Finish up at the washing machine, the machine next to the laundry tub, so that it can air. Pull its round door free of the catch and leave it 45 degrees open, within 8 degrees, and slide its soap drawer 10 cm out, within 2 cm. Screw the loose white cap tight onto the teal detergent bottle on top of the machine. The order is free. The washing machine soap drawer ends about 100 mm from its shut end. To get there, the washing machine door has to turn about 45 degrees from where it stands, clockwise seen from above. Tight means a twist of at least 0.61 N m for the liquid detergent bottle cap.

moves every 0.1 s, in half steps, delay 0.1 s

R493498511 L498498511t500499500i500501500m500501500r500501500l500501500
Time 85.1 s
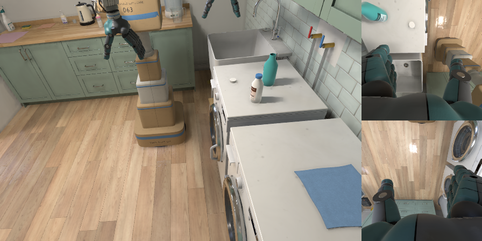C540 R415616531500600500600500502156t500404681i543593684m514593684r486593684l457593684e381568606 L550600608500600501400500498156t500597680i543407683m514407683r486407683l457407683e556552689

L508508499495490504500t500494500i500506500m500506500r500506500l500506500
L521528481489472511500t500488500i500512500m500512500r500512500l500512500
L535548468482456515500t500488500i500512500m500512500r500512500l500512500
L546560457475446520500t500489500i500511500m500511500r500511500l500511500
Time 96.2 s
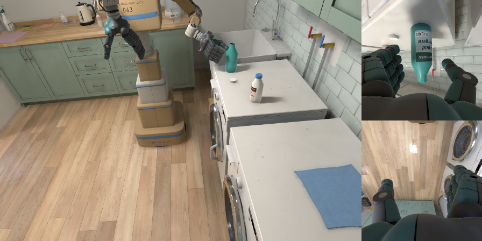C540 R415616531500600500600500502156t500404681i543593684m514593684r486593684l457593684e382566606 L557671629576547455551500586112t500570680i543433684m514433684r486433684l457433684e515635741

hold
L487498488486490514500t500494500i500505500m500505500r500505500l500505500
L474500471470480528500t500489500i500510500m500510500r500510500l500510500
R495498508 L465502453459472539500t500488500i500511500m500511500r500511500l500511500
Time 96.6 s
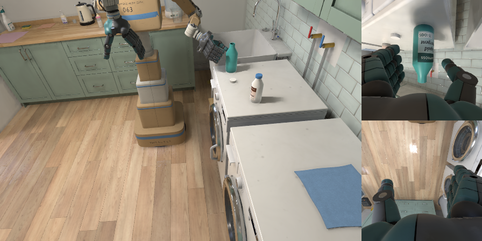C540 R415616532500600500600500502156t500404681i543593684m514593684r486593684l457593684e382566606 L554672626574550456544514589105t500567680i543437684m514437684r486437684l457437684e514638738

L464506443456468547500t500488500i500511500m500511500r500511500l500511500
R495496508497500499500 L468510433460464552500t500488500i500511500m500511500r500511500l500511500
L476514430465462554500t500488500i500512500m500512500r500512500l500512500
L490516427472460551500t500488500i500512500m500512500r500512500l500512500
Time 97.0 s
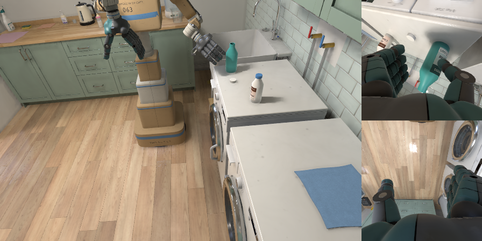C540 R415616531500600499600500502156t500404681i543593684m514593684r486593684l457593684e381568606 L548675611565563458506551586079t500555680i543450684m514450684r486450684l457450684e517643721

L503514428480458548500t500497500i500501500m500501500r500501500l500501500
L520506433487454545500t500488498i500504499m500504499r500504499l500504499
L534498442492452541500t500496500i500503500m500503500r500503500l500503500
L546488453495448538500t500495500
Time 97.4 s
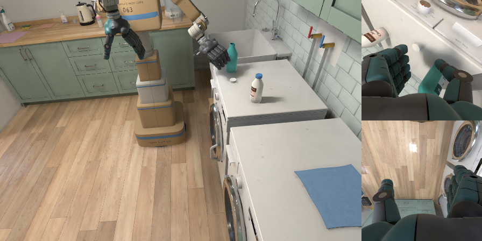C540 R415616531500600499600500502156t500404681i543593684m514593684r486593684l457593684e381568606 L552678596553579471459554573064t500546680i543456683m514456683r486456683l457456683e528639697

L554478461498446535500t500491499i500505499m500505499r500505499l500505499
L555470469497444533500t500499501i500501500m500501500r500501500l500501500
L551466477497442531500
L545466483494440530500
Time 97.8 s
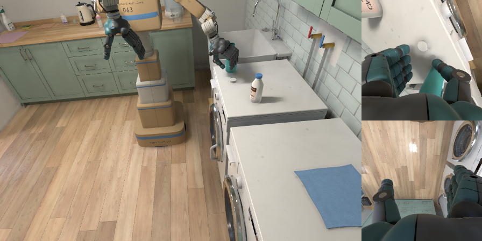C540 R416616531500600499600500502156t500404681i543593684m514593684r486593684l457593684e381569606 L562675589541590488424541549058t500542680i543459683m514459683r486459683l457459683e536629682

L537468486493440528500
L527472488492440529500t500501500
L518476487492438529500
L510484486492438529500
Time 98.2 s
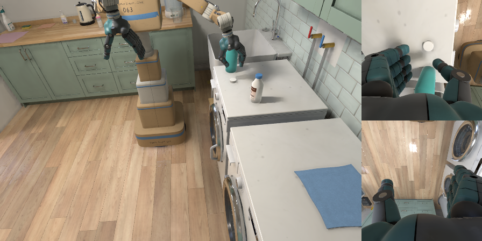C540 R415616531500600499600500502156t500404681i543593684m514593684r486593684l457593684e381569606 L570669586522598499403522506060t500544681i543458684m514458684r486458684l457458684e541617669

L501492487493442526500
L494498489495454521500
L493500492497468514500
R493498515 L493498498496482508500
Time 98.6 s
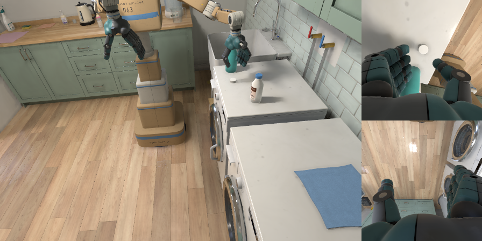C540 R416616531500600499600500502156t500404681i543593684m514593684r486593684l457593684e381569606 L570669582501600501407501464060t500545681i543458684m514458684r486458684l457458684e541610661

L494498502
hold
L497496503499500498500
hold
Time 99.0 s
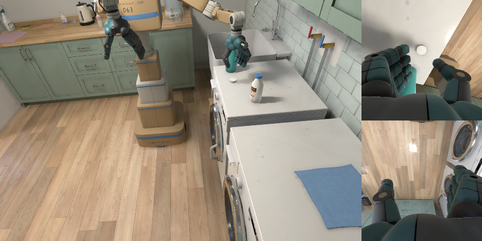C540 R415616531500600499600500502156t500404681i543593684m514593684r486593684l457593684e381570606 L570669582500600500408500462061t500545681i543458684m514458684r486458684l457458684e541610661

hold
L500524506
L501554508500500500500
L499582509
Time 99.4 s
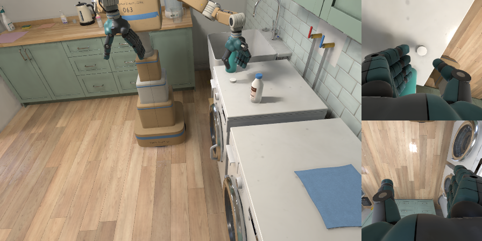C540 R415616531500600499600500502156t500404681i543593684m514593684r486593684l457593684e381570606 L570676582500600500408500461061t500545681i543458684m514458684r486458684l457458684e540613661

L500590506
L498584505
L496566506
L495544504499500498500
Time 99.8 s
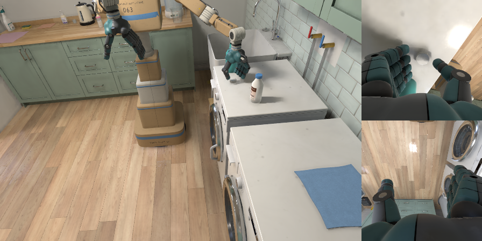C540 R416616531500600499600500502156t500404681i543593684m514593684r486593684l457593684e381570606 L571695583499600500408500461061t500545681i543458684m514458684r486458684l457458684e535619658

L497528503
L497510503
hold
L498504505
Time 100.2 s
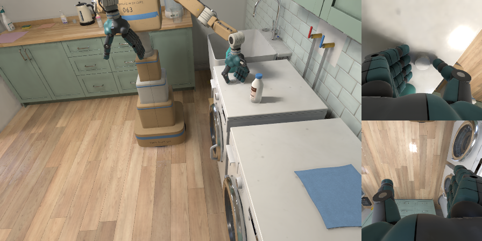C540 R415616531500600499600500502156t500404681i543593684m514593684r486593684l457593684e381570606 L571698582500600500408500462060t500544680i543458684m514458684r486458684l457458684e533620657

hold
Lt500497500i500503500m500503500r500503500l500503500
L500500504502500499500t500492500i500508500m500508500r500508500l500508500
L499496503t500488500i500512500m500512500r500512500l500512500
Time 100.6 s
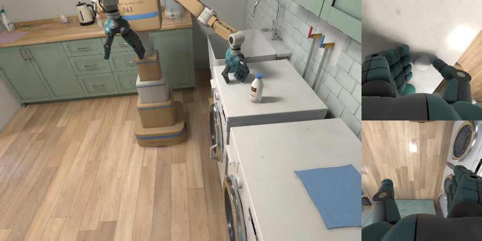C540 R415616531500600499600500502156t500404681i543593684m514593684r486593684l457593684e381569606 L571698582500600500408500462058t500544680i543460684m514460684r486460684l457460684e533619657

Lt500488500i500512500m500512500r500512500l500512500
Lt500488500i500512500m500512500r500512500l500512500
Lt500488500i500506500m500506500r500506500l500506500
Lt500501500i500505500m500505500r500499500l500505500
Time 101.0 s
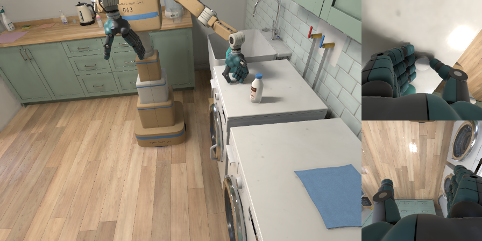C540 R415616531500600499600500502156t500404681i543593684m514593684r486593684l457593684e381569606 L571698582500600500408500462037t500535681i543472684m514472684r486472684l457472684e533619656

Lt500498499i500501499m500501499r500501499l500501499
L498494507t500488496i500506498m500506498r500506498l500506498
L498468505t500477492i500510497m500510497r500509497l500510497
L497436503t500470489i500513496m500513496r500512496l500513496
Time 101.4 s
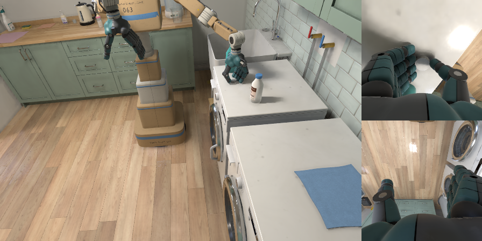C540 R416616531500600499600500502156t500404681i543593684m514593684r486593684l457593684e381570606 L571697582500600500408500462036t500535680i543473683m514473683r486473683l457473683e533619657

L497406503t500472490r500512496
L498392505r500513496
L499386503t500474491
L499386503
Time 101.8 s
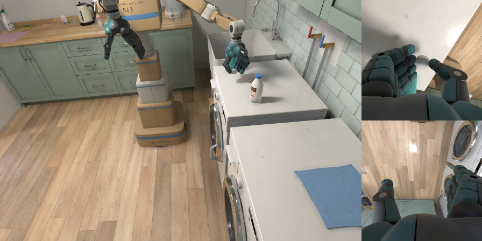C540 R415616531500600499600500502156t500404681i543593684m514593684r486593684l457593684e381570606 L571678582501600500408501462034t500533679i543473683m514473683r486473683l457473683e539615661

L499386503
L499386503
L499386503501492502500
L497390510501482502500
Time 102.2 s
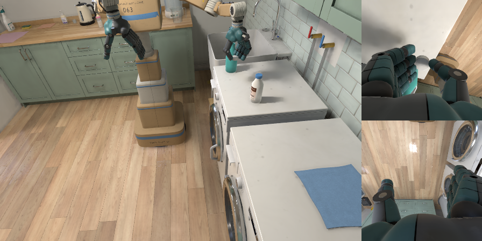C540 R415616531500600499600500502156t500404681i543593684m514593684r486593684l457593684e381570606 L571654582501600500408501461034t500533679i543473683m514473683r486473683l457473683e544605661

L494416541500462500500
L492448576500444500500
R494496517500500500500 L494476603498432501500
L494490609498428501500
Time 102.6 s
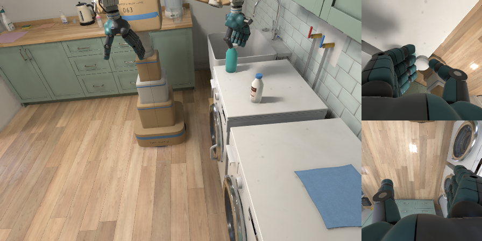C540 R415616531500600500600500502156t500404681i543593684m514593684r486593684l457593684e381570606 L570640592501600500425501434034t500533679i543473683m514473683r486473683l457473683e551595670

R494498513 L493496595499436503500
L493496573501448502500
L494494564501452502500
R492498507 L495494560501456502500
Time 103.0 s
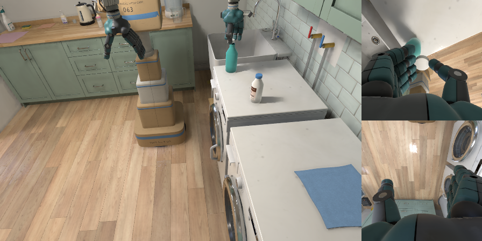C540 R415616532500600500600500502156t500404681i543593684m514593684r486593684l457593684e381568606 L568641612501600500466500406034t500533679i543473683m514473683r486473683l457473683e559566695

L494490552501468502500
L494490534501482502500e477406483
hold
L496490517
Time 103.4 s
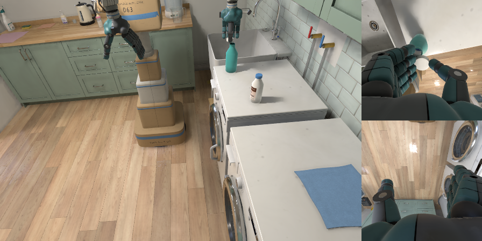C540 R415616531500600500600500502156t500404681i543593684m514593684r486593684l457593684e381569606 L568641617500600501482501402034t500533679i543473683m514473683r486473683l457473683e554544694

hold
hold
hold
L492490518e507524508
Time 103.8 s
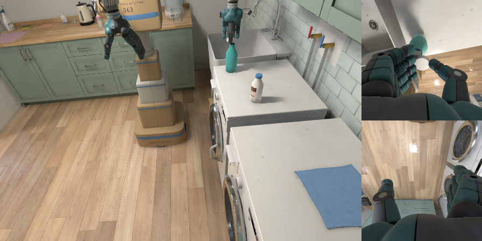C540 R415616531500600500600500502156t500404681i543593684m514593684r486593684l457593684e381569606 L568641617499600501482501402034t500533679i543473683m514473683r486473683l457473683e554544694

R493492511 L494492517e515536516
R496482512e510462503 L496492518499500498500e518546519
R496474512e508456504 L498494518e519554521
R494468513e507450502 Le519560516
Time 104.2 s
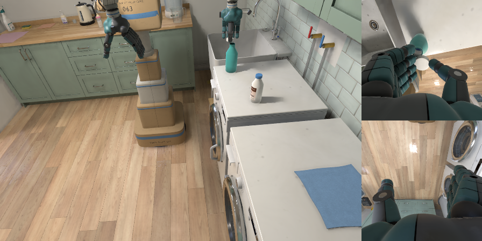C540 R416613531500600500600500502156t500404681i543593684m514593684r486593684l457593684e381565606 L568641617500600501482501402034t500533679i543473683m514473683r486473683l457473683e556549696

R492466512e508446504 Le516560515
R493460511e508442504 Le513556512
R492460514e508442504 L495494508497500499500e510554509
R492462514e508444504 Le507554506
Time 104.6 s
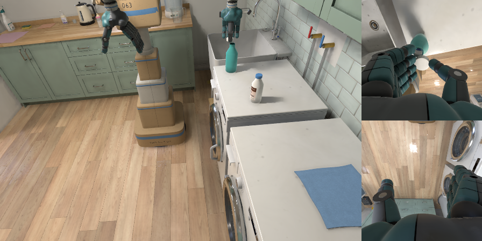C540 R415605531500600500600500502156t500404681i543593684m514593684r486593684l457593684e381557606 L568641618500600501482501402034t500533679i543473683m514473683r486473683l457473683e558554699

R494466513e508446504 Lt500475492m500514496e503554503
R494472513e508452504 Le499548498
R494476513 L498494505
R494484513e508466504 Le498532494
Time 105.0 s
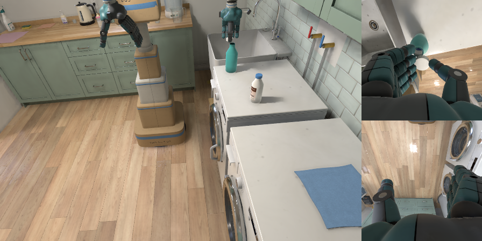C540 R415599531500600500600500502156t500404681i543593684m514593684r486593684l457593684e381552606 L568641618500600501482501402034t500533679i543473683m514473683r486473683l457473683e559557700

hold
R493494511
L498494507
hold
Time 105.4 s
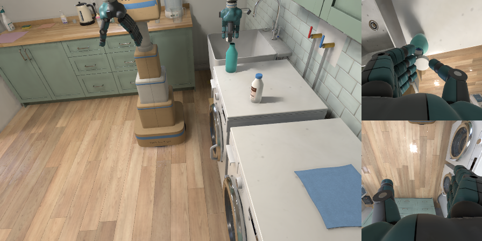C540 R415598531500600500600500502156t500404681i543593684m514593684r486593684l457593684e381550606 L568641618500600500482500402034t500533679i543473683m514473683r486473683l457473683e559558700

hold
L496494518500504500500
L494494530498510501500
L493494533498510501500
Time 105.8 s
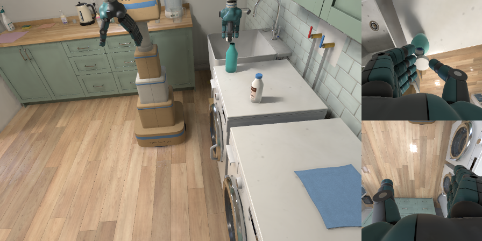C540 R416598531500600500600500502156t500404681i543593684m514593684r486593684l457593684e381550606 L567641620500600501479500402034t500533679i543473683m514473683r486473683l457473683e559556700

L494492530500510500500
L497492520
L498492511
hold
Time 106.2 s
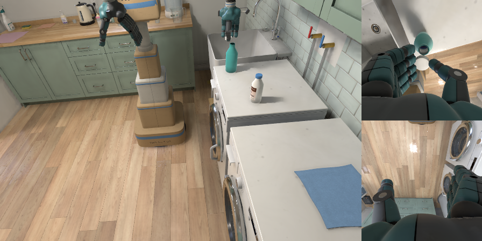C540 R415598531500600500600500502156t500404681i543593684m514593684r486593684l457593684e381550606 L567641623500600500474500404034t500533679i543473683m514473683r486473683l457473683e558545701

hold
hold
hold
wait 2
L497492510
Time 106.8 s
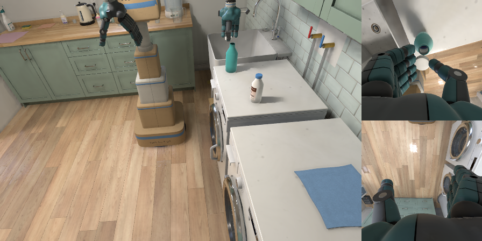C540 R415598531500600500600500502156t500404681i543593684m514593684r486593684l457593684e381550606 L567641623500600500474500403034t500533679i543473683m514473683r486473683l457473683e558545701

L498490511
L500490511
hold
hold
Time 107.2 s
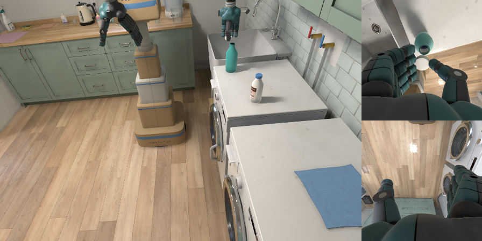C540 R415598531500600500600500502156t500404681i543593684m514593684r486593684l457593684e381550606 L567641624500600500474500403034t500533679i543473683m514473683r486473683l457473683e558543701

L513500500
L524510491497502499500m500515495
L524518489
L518520491
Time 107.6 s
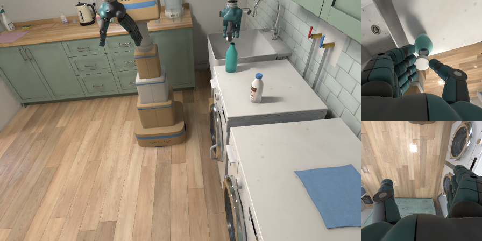C540 R415598531500600500600500502156t500404681i543593684m514593684r486593684l457593684e381550606 L570643622500600500473500404034t500533679i543473683m514473683r486473683l457473683e559551702

L507518497
L499514503
L496512506
L496510506
